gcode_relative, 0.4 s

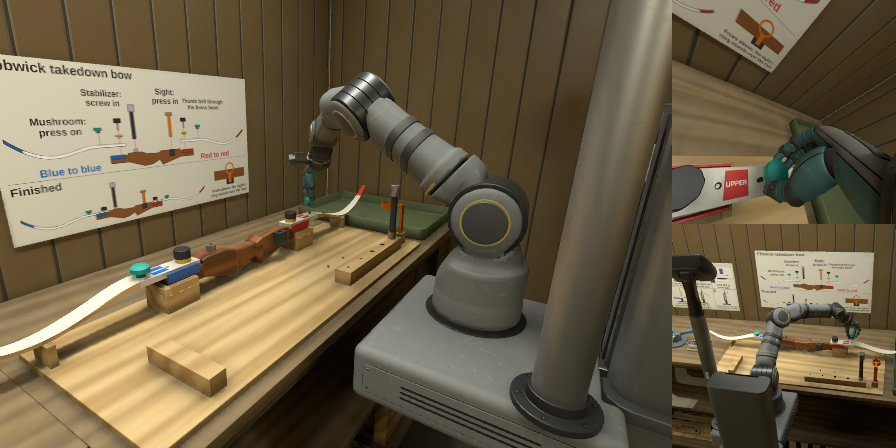R 584 -287 135, 0 0 -100, 72 -69 0, 23, tips 12 21 105, 21 57 106, 4 57 105. Base. Camera -30 577 388, 50 -82 -29, -85 -53 3

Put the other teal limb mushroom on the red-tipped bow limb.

G91 G1 X1.0 Y0.9 Z-12.8 A0.0 B0.0 C0.0 S8.3
